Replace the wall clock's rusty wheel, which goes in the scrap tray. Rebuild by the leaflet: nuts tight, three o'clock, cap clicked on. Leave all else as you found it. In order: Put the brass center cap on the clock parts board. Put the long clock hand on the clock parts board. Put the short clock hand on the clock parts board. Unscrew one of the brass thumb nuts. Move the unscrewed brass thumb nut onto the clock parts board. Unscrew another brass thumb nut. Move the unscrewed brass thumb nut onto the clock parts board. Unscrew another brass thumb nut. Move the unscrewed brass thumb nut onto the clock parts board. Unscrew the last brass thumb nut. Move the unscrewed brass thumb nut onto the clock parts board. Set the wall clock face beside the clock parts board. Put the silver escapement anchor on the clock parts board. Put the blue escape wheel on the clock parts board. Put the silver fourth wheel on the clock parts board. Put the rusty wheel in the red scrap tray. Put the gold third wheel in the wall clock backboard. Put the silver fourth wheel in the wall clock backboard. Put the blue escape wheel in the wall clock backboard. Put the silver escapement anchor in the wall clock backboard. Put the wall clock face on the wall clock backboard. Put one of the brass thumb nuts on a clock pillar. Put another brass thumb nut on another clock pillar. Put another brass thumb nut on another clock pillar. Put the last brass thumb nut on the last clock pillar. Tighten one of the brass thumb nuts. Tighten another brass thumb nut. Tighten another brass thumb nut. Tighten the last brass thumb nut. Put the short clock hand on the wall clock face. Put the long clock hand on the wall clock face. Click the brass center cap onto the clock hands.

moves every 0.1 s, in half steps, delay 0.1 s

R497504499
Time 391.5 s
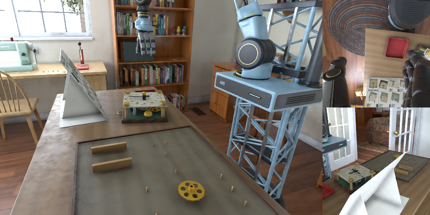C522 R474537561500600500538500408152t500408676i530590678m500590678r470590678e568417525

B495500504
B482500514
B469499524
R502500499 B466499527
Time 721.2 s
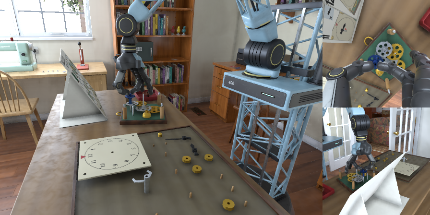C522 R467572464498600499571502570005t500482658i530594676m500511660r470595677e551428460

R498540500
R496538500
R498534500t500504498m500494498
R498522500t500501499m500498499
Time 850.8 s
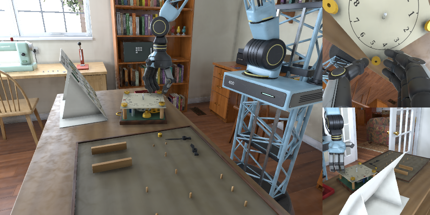C522 R499572488499600500413499549037t500469676i530529678m500529678r470528678e568415480

R498504500500402500500
R498502500500400500500
R498502498500400498500
R498502498500400498500
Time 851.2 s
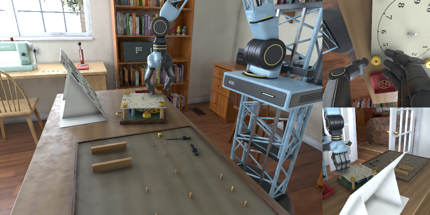C522 R498572488499600500402499482037t500469676i530529678m500529678r470528678e567415485

R498504500500402500500
R498504500498402500500
R498502500500402500500
R496502500500400500500
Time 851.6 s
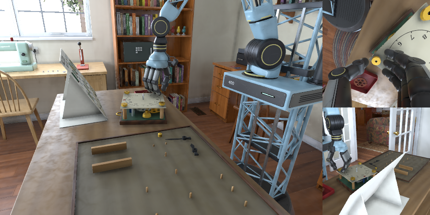C522 R499572488499600500436500423037t500469676i530529678m500529678r470528678e567415490

R498502498500400500500
R498504500500402498500
R498504500500402500500
R496504500500402500500
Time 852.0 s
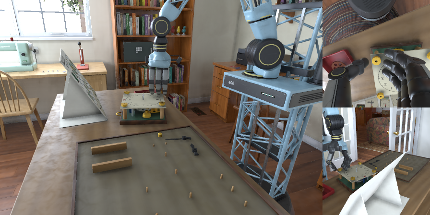C522 R499572488500600500501500400037t500469676i530529678m500529678r470528678e567415495

R498504500500400500500
R498504498500400500500i500499500m500499500r500499500
R498508498500406500500t500504500i500496500m500495500r500496500
R498508500500414500500t500507500i500492500m500492500r500494500
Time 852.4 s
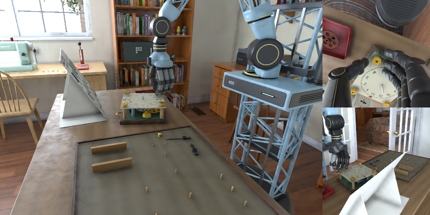C522 R498572488499600500565500424037t500469676i530529678m500529678r470528678e567416500

R498508500500432500500t500510500i500495500m500494500
R498506500500452500500t500505500i500494500m500494500r500494500
R498506498500472500500t500505500i500495500m500499500r500494500
Rt500501499i500499499m500498499r500499499
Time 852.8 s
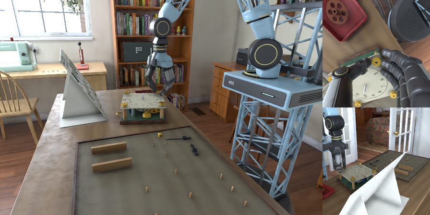C522 R499573488499600500593501464023t500476676i530522678m500523679r470522678e566416504

Rt500504498i500499499m500496498r500499499
Rt500506498i500499499m500494498r500499499
Rt500506498i500498499
Rt500506498
R498502498500506500500t500506498i500498499r500498499
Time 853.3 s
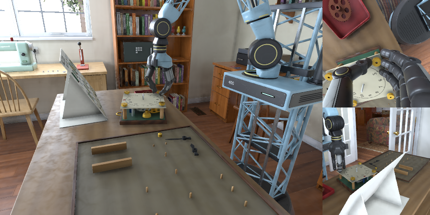C522 R499574488499600500595501469021t500478675i530519677m500523678r470519677e566416505

R498502498500516500500m500494498
R498502498500534498500i500499500
R498504500500554498500
R498504500500576500500
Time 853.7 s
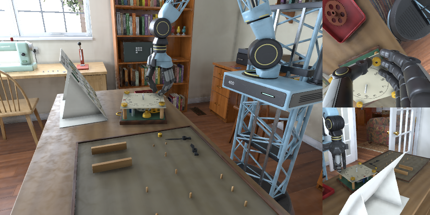C522 R498573488500600500589500454021t500478675i530517676m500522678r470518677e566416504

R498502500500592500500
R498502498500600500500
R496504498500600500500
R498504498500598500500
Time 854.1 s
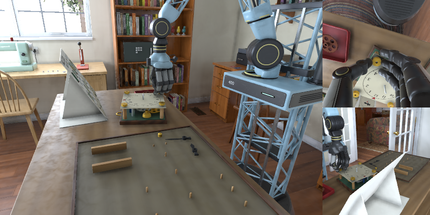C522 R498573488500600500536500407020t500478675i530517677m500522678r470517677e566416498

R498504498500596500500
R498504498500596500500
R496502498500596500500
R496502498500598500500
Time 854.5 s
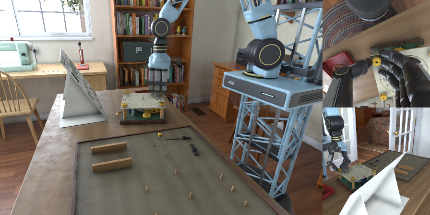C522 R499573488499600500470500405020t500478675i530517677m500522678r470517677e566415493

R496504498500598500500
R496504498500596500500
R496504498500596500500
R496504498500598500500
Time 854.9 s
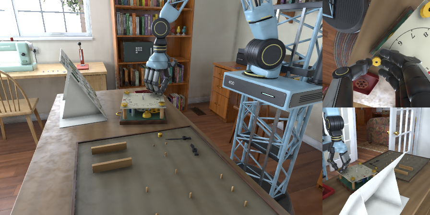C522 R499573488499600500421500438020t500478675i530517677m500522678r470517677e566415489

R496504498500598500500m500495499
R496504498500596500500
R496504498500596500500
R496504500500598500500
